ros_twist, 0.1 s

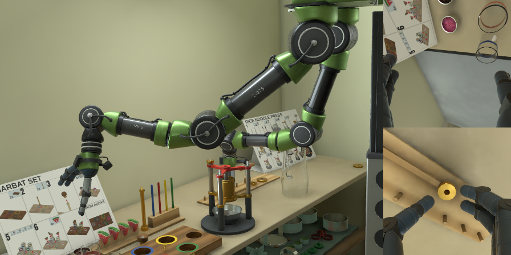R 560 -336 52, -1 4 -100, -37 93 4, 34, tips 0 -26 145, 12 25 146, -12 25 146. L 728 506 276, 47 14 -87, -80 49 -35, 126, tips 0 75 145, 12 -74 147, -12 -74 147. Base. Camera -213 1584 744, 44 -88 -20, -90 -43 -5

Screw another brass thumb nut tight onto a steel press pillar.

right_twist: {linear: {x: 0.010, y: -0.003, z: -0.051}, angular: {x: 0.00, y: 0.00, z: 0.00}}
right_gripper: {position: 0.035}
right_thumb: {thumb_x: 0.000, thumb_y: 0.000, thumb_z: 0.000}
right_index: {index_x: 0.000, index_y: 0.000, index_z: 0.000}
right_middle: {middle_x: 0.000, middle_y: 0.000, middle_z: 0.000}
left_twist: {linear: {x: 0.000, y: 0.000, z: 0.000}, angular: {x: 0.00, y: 0.00, z: 0.00}}
left_gripper: {position: 0.126}
left_thumb: {thumb_x: 0.000, thumb_y: 0.000, thumb_z: 0.000}
left_index: {index_x: 0.000, index_y: 0.000, index_z: 0.000}
left_middle: {middle_x: 0.000, middle_y: 0.000, middle_z: 0.000}
cmd_vel: {linear: {x: 0.000, y: 0.000}, angular: {z: 0.00}}
